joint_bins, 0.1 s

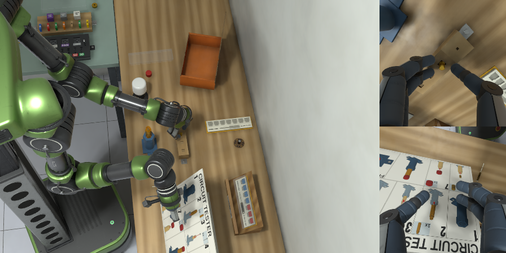R joints 30 -11 132 145 99 50, 321 -431 1097, 0 0 -100, 5 100 0, 42, tips 0 -30 145, 12 29 147, -12 29 146. L joints -43 24 59 -37 -66 -109, 528 -115 919, -1 0 -100, 95 30 -1, 25, tips 0 22 146, 12 -20 147, -12 -20 147. Torso joints 808. Camera 96 -885 2705, 24 38 -89, 89 -46 4

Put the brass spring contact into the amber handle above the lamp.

128 128 128 128 128 128 84 128 128 128 128 128 128 128 128 128 127 128 128 127 128 129 50 128 128 128 128 128 128 128 128 128 128
